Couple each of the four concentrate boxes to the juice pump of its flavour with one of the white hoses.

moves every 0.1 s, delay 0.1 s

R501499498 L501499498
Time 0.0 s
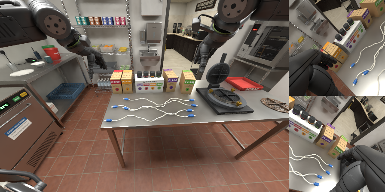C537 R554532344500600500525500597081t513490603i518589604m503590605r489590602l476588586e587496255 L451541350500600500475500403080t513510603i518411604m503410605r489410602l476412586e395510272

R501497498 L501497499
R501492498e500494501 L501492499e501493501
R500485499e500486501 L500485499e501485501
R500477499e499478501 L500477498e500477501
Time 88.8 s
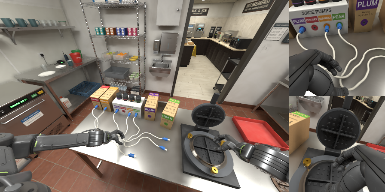C537 R589619308468592522556500583032t513517604i519562606m505562605r492534555l483533550e629563216 L465649332552584489510481402033t512484604i520438605m505438605r492466555l482467550e385574281

L495497530489482493500
L495497530489482493500
L495497530488481493500
L494497530488481493500
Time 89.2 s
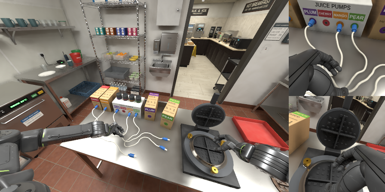C537 R589619308468592522556500583032t513517604i519562606m505562605r492534555l483533550e629563216 L464648343562578490528466410033t512484604i520438605m505438605r492466555l482467550e387576285

L495496530489481493500
L495497529489481493500
L495497529489481493500
L495497529489481493500
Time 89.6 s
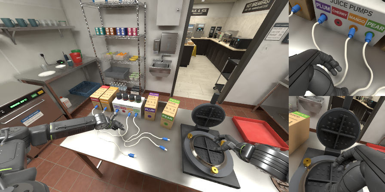C537 R589619308468592522556500583032t513517604i519562606m505562605r492534555l483533550e629563216 L462647353570571494543451424033t512484604i520438605m505438605r492466555l482467550e390577289

L495497529489482493500e514503516
L496497529489482493500
L495496530489481493500
L496497529488481493500
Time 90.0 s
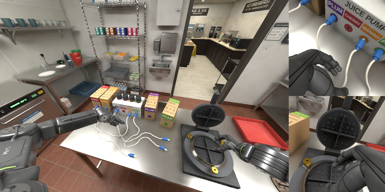C537 R589619308468592522556500583032t513517604i519562606m505562605r492534555l483533550e629563216 L461646364577564501553438443033t512484604i520438605m505438605r492466555l482467550e395579294

L495497529488481493500
L496497530489481493500
L496499530489481493500
L500505530490483493500
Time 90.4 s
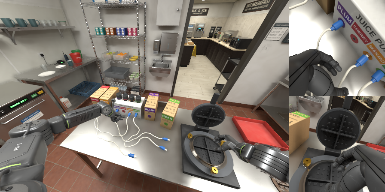C537 R589619308468592522556500583032t513517604i519562606m505562605r492534555l483533550e629563216 L459645375581558510558426465033t512484604i520438605m505438605r492466555l482467550e401581299

L504512528491486495500
L509519522495491497500
L513522516
L514520510500498500500
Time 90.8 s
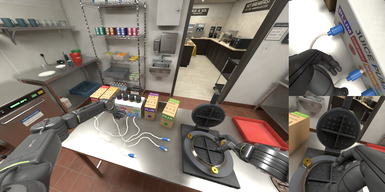C537 R589619308468592522556500583032t513517604i519562606m505562605r492534555l483533550e629563216 L460648385582554517557419484033t512484604i520438605m505438605r491466555l482467550e411585305

L515515506
L514511503
L513508502
L508505501
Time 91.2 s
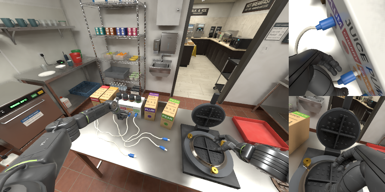C537 R589619308468592522556500583032t513517604i519562606m505562605r492534555l483533550e629563216 L465655388582554518557419485033t512484604i520438605m505438605r492466555l482467550e418588308

L504502500
hold
hold
Lt500498500i500503500m500503500
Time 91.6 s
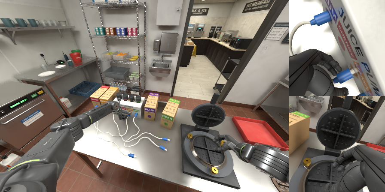C537 R589619308468592522556500583032t513517604i519562606m505562605r492534555l483533550e629563216 L468656388582554519557419485033t512484604i520438605m505438605r492466555l482467550e420589308

Lt500492500i500509500m500508500
L499500499t500489500i500512500m500512500
Lt500489500i500509500m500511500
Lt500496500i500502500m500505500
Lt501499499i499504498m500500499
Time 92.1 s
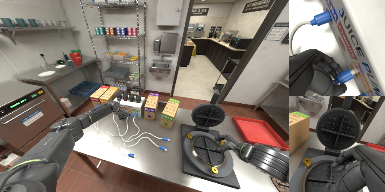C537 R589619308468592522556500583032t513517604i519562606m505562605r492534555l483533550e629563216 L467656388582554519557419485015t512475605i521447606m505449605r491466555l482467550e420589308

Lt502493497i498508497m500502498r500500498l500499498
Lt502486495i498511497m500505497l501500498
Lt502483494m500506497r500500497
Li498511497l501500498
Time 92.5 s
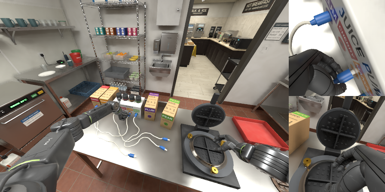C537 R589619308468592522556500583032t513517604i519562606m505562605r492534555l483533550e629563215 L467656388582554519557419485013t512474604i520447605m505451604r492466554l482467549e420589308

Lt502485495i498512496m499505498r500500498
Lt501488497i498511497m499504499r500500498l501500498
Lt501491498i499510497m499503499r500500498l500500498
Lm500503499r500500498
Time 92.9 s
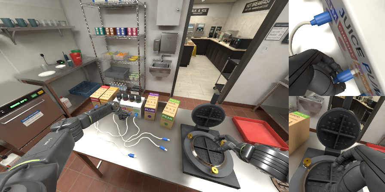C537 R589619308468592522556500583032t513517604i519562606m505562605r492534555l483533550e629563216 L467656388582554519557419485011t512473603i520447606m505452604r492466552l483467547e420589308

Lr500500498l500500498
Lr500500498
Lt501488496r500499498l500499498
Lt502486495i498511496m500504498
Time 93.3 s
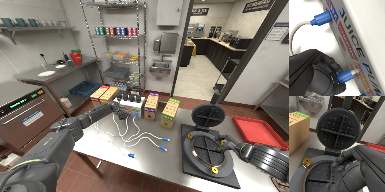C537 R589619308468592522556500583032t513517604i519562606m505562605r492534555l483533550e629563215 L467656388582554519557419485012t512474604i521447606m505452604r492466549l482467545e420589308

Lt502484495i498512496m500505498r500499499
Lr500499499l500499499
Li497512496
hold
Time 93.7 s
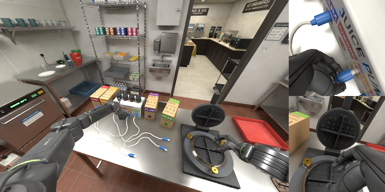C537 R589619308468592522556500583032t513517604i519562606m505562605r492534555l483533550e629563215 L467656388582554519557419485011t512474604i521447606m505452604r492465548l482466543e420589308

hold
Lt501488496i498511496m499504498r499499499
L500499499t501487496
L500498501t503477491i498516494m499509495r500499500l500500501
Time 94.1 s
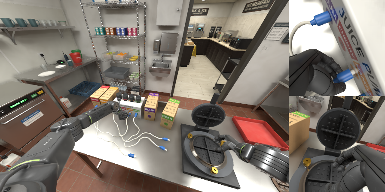C537 R589619308468592522556500583032t513517604i519562606m505562605r492534555l483533550e629563215 L467656388582554519557419485011t512474604i520447606m505452604r491464547l482465543e420589308

L500497504t504471486i497520492m500512493
L501497508
L503498511t505467483i495523490m499514493l500500499
L504498513t505463479i495525489m497515492
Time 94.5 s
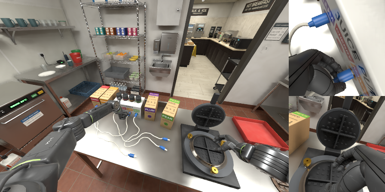C537 R589619308468592522556500583032t513517604i519562606m505562605r492534555l483533550e629563216 L468656390582554518557419485009t513473604i521448606m507454603r492464547l481465544e422589309

L504498515t507460476i494526488m498516491
L504498514t507463478i495525489m500514492
L503499512t507465481i497523490m500512493
L502499506t507468484i497522491m501511494
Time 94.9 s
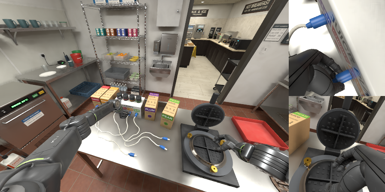C537 R589619309468592522556500583032t513517604i519562606m505562605r492534555l483533550e629563218 L468656394582555518557419486008t510473603i519448606m504456603r492464547l481465542e428589314

L500499501t506471487i498520492m500510495
L499499498t505474490i499519493m501509496
L499499495t506477491i498518494m503507496
Lt505478493i497516495m503506497
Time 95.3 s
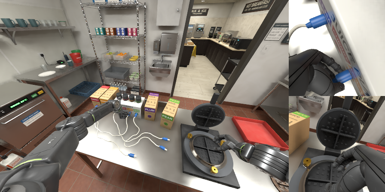C537 R589619309468592522556500583032t513517604i519562606m505562605r492534555l483533550e629563216 L468656391582555518557419485009t510473604i522448606m503455604r492464547l481465542e425589310

Lt503481494i496514495m500505497
L500499499t502485496i498514496m500504498
Lt502488496i498513496m500504498
Lt502490497i498511497m500503499
Lt501490497m500502499
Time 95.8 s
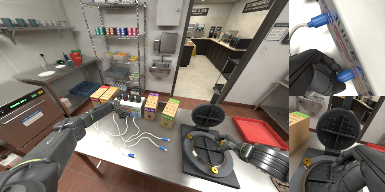C537 R589619308468592522556500583032t513517604i519562606m505562605r492534555l483533550e629563216 L468656390582554519557419485010t512474604i521447607m505454605r492464547l481465542e423589309

Lt500495499i499505499m500501499
L500499500t500499500i501500500m500500499
Lt500501500i500499500m500499500
Lt500501500i500499500m500499500
L499498500t500502500i499498500m500498500
Lt500503500i500498500m500497500
L497498499t500507500i499492498m500488500r500502502l501501502
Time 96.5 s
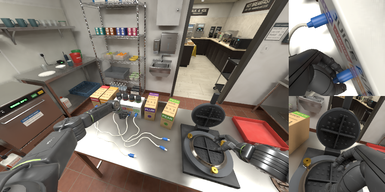C537 R589619308468592522556500583032t513517604i519562606m505562605r492534555l483533550e629563216 L468656390582554519557419485014t512475605i521445607m504453605r492464547l481465542e423589309

L496497499t501508500i499492498m500483500r500501503l501501504
L493495497t501505500i499494499m501483500r500502506
L489492495i500498500m501494501l500501505e488493498
L484484491i500501500m501501501r500500503
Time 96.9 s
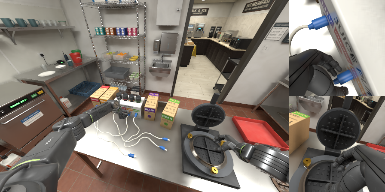C537 R589619308468592522556500583032t513517604i519562606m505562605r492534555l483533550e629563215 L467655390582554519557419485033t512483605i520437606m505437605r492465551l482466546e422589309

L481472486m500504500r500500502l500501503
L482468480502503501500r500500502
L487470472505509503500
L493479467508514505500
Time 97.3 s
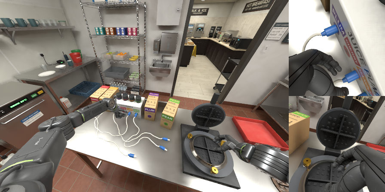C537 R589619308468592522556500583032t513517604i519562606m505562605r492534555l483533550e629563215 L461647387582554519557420484033t513483605i520438606m505438605r492466554l482468549e412584306

L498490466510517506500
L502498467511518506500
L504501468511519506500
L504502468511519507500
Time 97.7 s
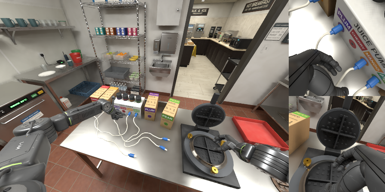C537 R589619308468592522556500583032t513517604i519562606m505562605r492534555l483533550e629563216 L460643376580558511558426465032t513483605i520438606m505438605r492466555l482468550e401580299

L504502469511519507500
L504503468511519507500
L504503468511518507500
L504503469511518507500
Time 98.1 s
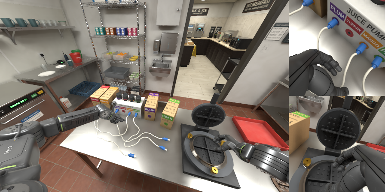C537 R589619308468592522556500583032t513517604i519562606m505562605r492534555l483533550e629563216 L461644365576564502554437444032t513483605i520438606m505438605r492466555l482468550e395579294

L505503469512519507500
L505503469511519506500
L505503468511519506500
L504503468511518507500
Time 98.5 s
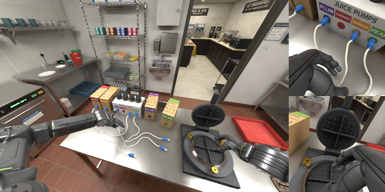C537 R589619308468592522556500583032t513517604i519562606m505562605r492534555l483533550e629563216 L462645355570571495544451425032t513483605i520438606m505438605r492466555l482468550e391577289

L504503468512518507500
L505503468511518507500
L505503468511519507500
L505503468511519507500
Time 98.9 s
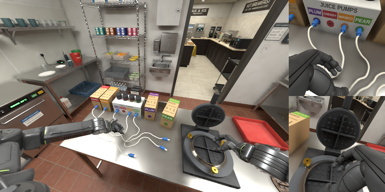C537 R589619308468592522556500583032t513517604i519562606m505562605r492534555l483533550e629563216 L463647344563577491530465411032t513483605i520438606m505438605r492466555l482468550e387576285

L504503468511519507500
L505503468511518506500
L504503468511518507500
L505503468512518507500
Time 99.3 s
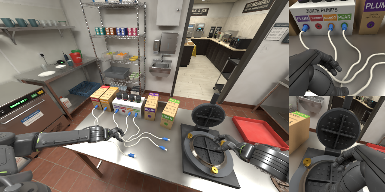C537 R589619308468592522556500583032t513517604i519562606m505562605r492534555l483533550e629563216 L465648333553584489512479403032t513483605i520438606m505438605r492466555l482468550e385575281

L505503468512518507500e496496494
L504504468511518506500
L504503469510518506500
L503503475508514505500
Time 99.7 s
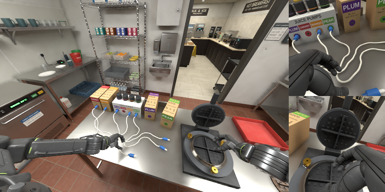C537 R589619308468592522556500583032t513517604i519562606m505562605r492534555l483533550e629563216 L466650323544589491492493401032t513483605i520438606m505438605r492466555l482468550e383574279

L502501484505509503500
hold
hold
hold
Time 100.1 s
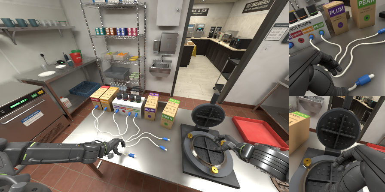C537 R589619308468592522556500583032t513517604i519562606m505562605r492534555l483533550e629563216 L467651317539592492479500402032t513483605i520438606m505438605r492466555l482468550e382573277

hold
L507508499
L514517499500501500500
L520525499
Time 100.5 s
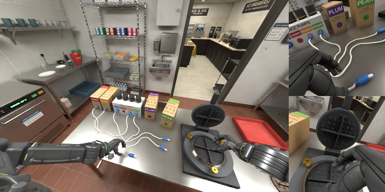C537 R589619308468592522556500583032t513517604i519562606m505562605r492534555l483533550e629563216 L468652317539592492479500402032t513483605i520438606m505438605r492466555l482468550e383574278

L522528498
L520526498
L516523497
L511518497
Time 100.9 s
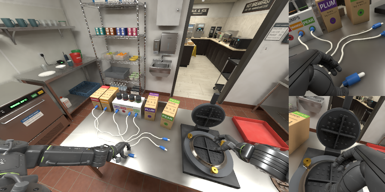C537 R589619308468592522556500583032t513517604i519562606m505562605r492534555l483533550e629563216 L475661316539592491478500402032t513483605i520438606m505438605r492466555l482468550e388584281

L508515496
L505510497
hold
hold
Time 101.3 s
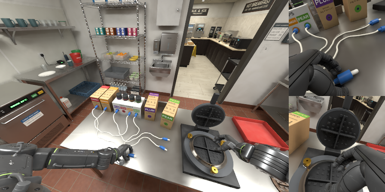C537 R589619308468592522556500583032t513517604i519562606m505562605r492534555l483533550e629563216 L478666316539592492478500402032t513483605i520438606m505439605r492466555l482468550e391589281

hold
Lt500496500i500504500m500501501
Lt500491500i500509500m500507501
Lt500487500i500513500m500511501
Lt500492500i500506500m500511501
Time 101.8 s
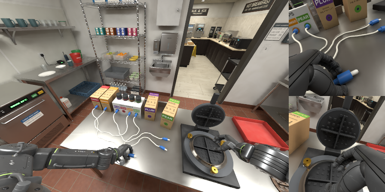C537 R589619308468592522556500583032t513517604i519562606m505562605r492534555l483533550e629563216 L478666316539592492478500402023t513478605i520444606m505442605r492466555l482468550e391590282

Lt500497499i500504499m500505500
Lt500497499i499504499m500500499
Lt501489497i499508498m500502498
Lt502482495i498510498m499506498r500500497l501499498
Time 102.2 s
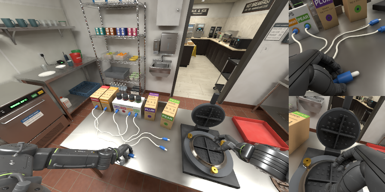C537 R589619308468592522556500583032t513517604i519562606m505562605r492534555l483533550e629563216 L478666316539592492478500402015t512475605i520447606m506448605r492466555l482468550e391590282

L499499499t503479492i498512496m499508497
L499490499500498500500t503480493i498513496
L499479501499494500500r500500498l500500498
L496470506498488499500t502487496i498511497m500504499r500500498
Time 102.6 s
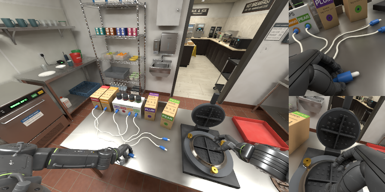C537 R589619308468592522556500583032t513517604i519562606m505562605r492534555l483533550e629563216 L478665316539592492480500402012t512473605i521447606m505449604r492466552l483467548e391589281

L492467513497482498500r500500498l500500498e495486504
L488474520497478498500t503486495i497511496r500500498l500500498
L486484526497477498500m500505498r500500498
L484492530496476498500t503486496i498510496r500500498l500499498
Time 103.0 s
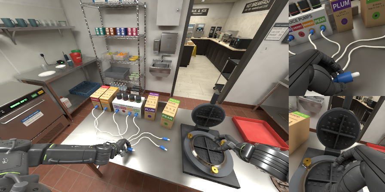C537 R589619308468592522556500583032t513517604i519562606m505562605r492534555l483533550e629563216 L475655321541591497500497400012t511473605i520448606m505449605r492466550l482467545e389585282

L484496533496476498500m500504498r500499498
L483498533496476498500
L483499533497476498500
L482499533497476498500t504485495r499499499l500499499
